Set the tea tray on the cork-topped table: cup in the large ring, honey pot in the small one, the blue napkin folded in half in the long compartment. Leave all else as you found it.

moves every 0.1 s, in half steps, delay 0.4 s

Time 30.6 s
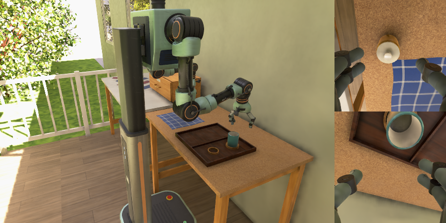C523 R598630516516596522419500559078t500452646i512547647m488547647e517588470 L544641661499600500541500409072t500545645i512456647m488456647e478576618

hold
hold
L498496499
hold
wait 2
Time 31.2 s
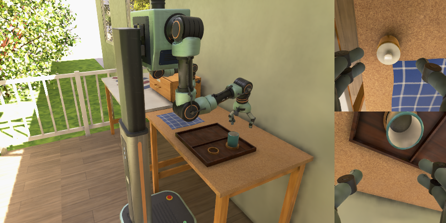C523 R598630515516596522419500559078t500452646i512547647m488547647e517588470 L544641662499600500541500409072t500545645i512456647m488456647e477577618

L499518497t500492500i500507500m500507500
L497538497t500488500i500512500m500512500
L497550497t500488500i500512500m500512500
L496550498t500488500i500512500m500512500
L496542498t500488500i500512500m500512500
L497532497t500489500i500512500m500512500
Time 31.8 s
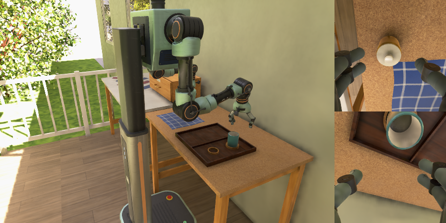C523 R598630515516596522419500559078t500452646i512547647m488547647e517588470 L544644662499600500541500409065t500541645i512459647m488459647e478577618

L499514497t500498499i500502499m500502499
L497506497t500493498i500504498m500506498
Lt500488496i500507497m500509497
hold
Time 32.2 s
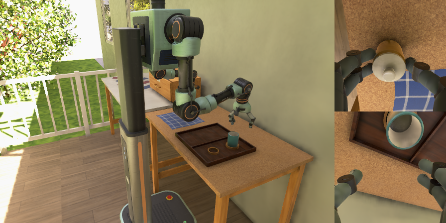C523 R598630515516596522419500559078t500452646i512547647m488547647e517588470 L543655662499600500541500409037t500528646i512474647m488472647e481577616

Lt500487496i500509498m500512497
R498498499
hold
hold
L497480497
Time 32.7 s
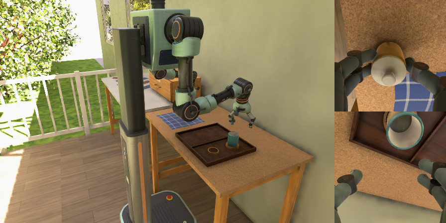C523 R598630515516596522419500559078t500452646i512547647m488547647e517588470 L543656661500600500541500409036t500527645i512474646m488473646e481577616

L499458493
L510438478500502500500
L521434455500504500500
L535454428500504500500
L544480410500504500500
L550494402500506500500
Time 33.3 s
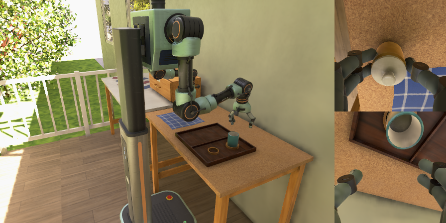C523 R598630516516596522419500559078t500452646i512547647m488547647e517588470 L544650661499600500540500409036t500527645i512474646m488473646e479577616

L548498405500506500500
L546498409498506499500
L542496414
L534496432500502500500
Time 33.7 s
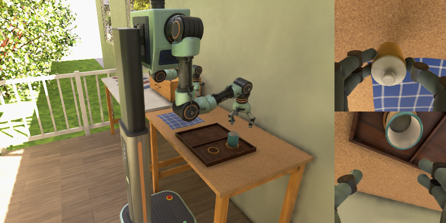C523 R598630515516596522419500559078t500452646i512547647m488547647e517588470 L552643645500600500537500407036t500527645i512474646m488473646e481581608

L522498453500502500500
L512498475
L502498492
hold
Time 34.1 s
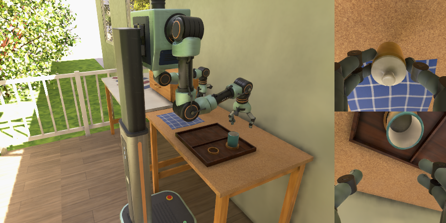C523 R598630515516596522419500559078t500452646i512547647m488547647e517588470 L562643626500600500534500406036t500527645i512474646m488473646e489584593

hold
hold
hold
B498499497
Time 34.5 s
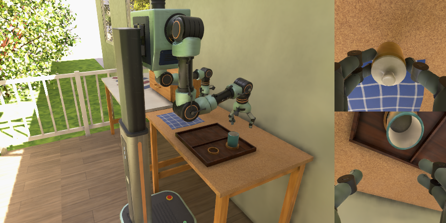C523 R598630515516596522419500559078t500452646i512547647m488547647e517588470 L564643621500600500533500406036t500527645i512474646m488473646e491584588

B493496489
B486491477
B479487464
B472483453
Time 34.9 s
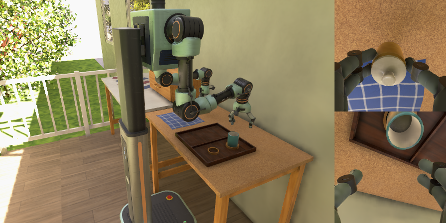C523 R598630515516596522420500559078t500452646i512547647m488547647e517588470 L564643621500600500533500406036t500527645i512474646m488473646e491584588

B466480443
B462478436
B457476429
B455475426
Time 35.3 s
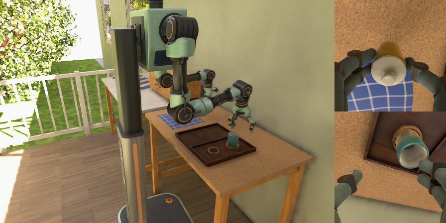C523 R591630495518596520426500567078t500452646i512547647m488547647e505588457 L569643604500600499523499403036t500527645i512474646m488473646e492584578

B455475424
B454475423
L499498502 B455475425
B459477431
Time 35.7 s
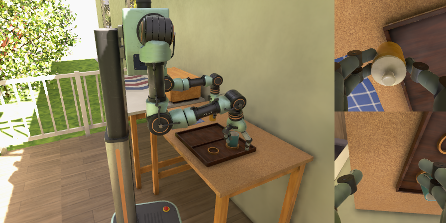C523 R571630455522596516442500581078t500452646i512547647m488547647e480588436 L572643566500600500503500400036t500527645i512474646m488473646e492584557

B463479438
B467481444
B473484455
B480488466
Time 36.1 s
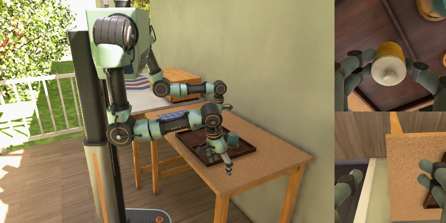C523 R545630421525596512459500591078t500452646i512547647m488547647e456588423 L567643530500600500483500401036t500527645i512474646m488473646e489584540

B487492478
B495497490
hold
hold
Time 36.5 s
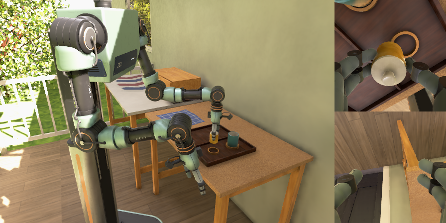C523 R518630398527596507475500597078t500452646i512547647m488547647e427588414 L558643502500600500467500406036t500527645i512474646m488473646e482584522

hold
hold
hold
hold
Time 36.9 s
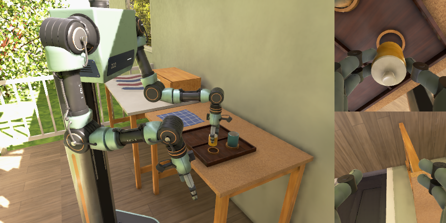C523 R516630397527596507476500597078t500452646i512547647m488547647e424588414 L558643499500600500465500406036t500527645i512474646m488473646e481584521

hold
hold
hold
L502512496
